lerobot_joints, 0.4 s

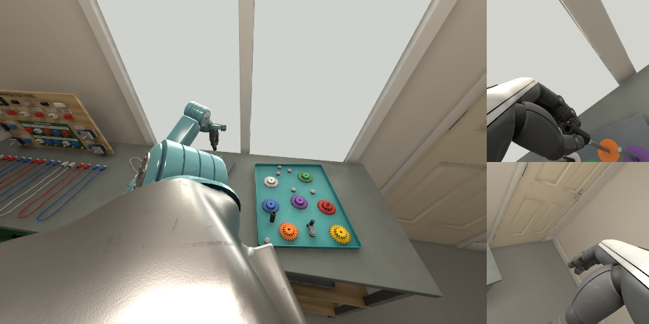R joints 120 26 -61 98 80 -114 66, 459 -111 506, 0 0 -100, 100 0 0, 96, tips 15 -12 123, 21 106 124, 4 106 125. L joints -29 35 73 108 35 -84 26, 165 711 138, 0 0 -100, -35 -94 0, 9, tips 15 -33 124, 24 -57 125, 6 -58 125. Torso joints 313. Base. Head 71 42. Camera 93 79 576, 24 71 -66, 95 -32 0
{"right_j1.pos": 120.4, "right_j2.pos": 26.0, "right_j3.pos": -61.2, "right_j4.pos": 97.5, "right_j5.pos": 80.1, "right_j6.pos": -113.7, "right_j7.pos": 66.3, "right_grip.pos": 100, "right_thumb_x.pos": 15.0, "right_thumb_y.pos": -12.0, "right_thumb_z.pos": 123.1, "right_index_x.pos": 21.2, "right_index_y.pos": 105.6, "right_index_z.pos": 124.3, "right_middle_x.pos": 4.0, "right_middle_y.pos": 106.3, "right_middle_z.pos": 125.3, "left_j1.pos": -29.1, "left_j2.pos": 34.9, "left_j3.pos": 73.3, "left_j4.pos": 107.6, "left_j5.pos": 34.8, "left_j6.pos": -84.3, "left_j7.pos": 25.5, "left_grip.pos": 9, "left_thumb_x.pos": 15.0, "left_thumb_y.pos": -33.5, "left_thumb_z.pos": 124.5, "left_index_x.pos": 24.0, "left_index_y.pos": -57.2, "left_index_z.pos": 125.5, "left_middle_x.pos": 6.2, "left_middle_y.pos": -57.6, "left_middle_z.pos": 125.0, "t1.pos": 313.3, "forward.pos": 0.0, "left.pos": 0.0, "turn_left.pos": 0.0, "pan.pos": 71.2, "tilt.pos": 41.6}

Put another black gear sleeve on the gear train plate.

{"right_j1.pos": 120.4, "right_j2.pos": 26.0, "right_j3.pos": -61.2, "right_j4.pos": 97.5, "right_j5.pos": 80.1, "right_j6.pos": -113.8, "right_j7.pos": 66.3, "right_grip.pos": 100, "right_thumb_x.pos": 15.0, "right_thumb_y.pos": -12.0, "right_thumb_z.pos": 123.1, "right_index_x.pos": 21.2, "right_index_y.pos": 105.6, "right_index_z.pos": 124.3, "right_middle_x.pos": 4.0, "right_middle_y.pos": 106.3, "right_middle_z.pos": 125.3, "left_j1.pos": -29.0, "left_j2.pos": 33.8, "left_j3.pos": 72.6, "left_j4.pos": 106.8, "left_j5.pos": 34.2, "left_j6.pos": -82.5, "left_j7.pos": 24.8, "left_grip.pos": 0, "left_thumb_x.pos": 15.4, "left_thumb_y.pos": -48.6, "left_thumb_z.pos": 119.9, "left_index_x.pos": 21.9, "left_index_y.pos": -49.8, "left_index_z.pos": 122.2, "left_middle_x.pos": 5.7, "left_middle_y.pos": -50.1, "left_middle_z.pos": 121.6, "t1.pos": 313.3, "forward.pos": 0.1, "left.pos": -0.1, "turn_left.pos": 0.0, "pan.pos": 71.2, "tilt.pos": 41.6}
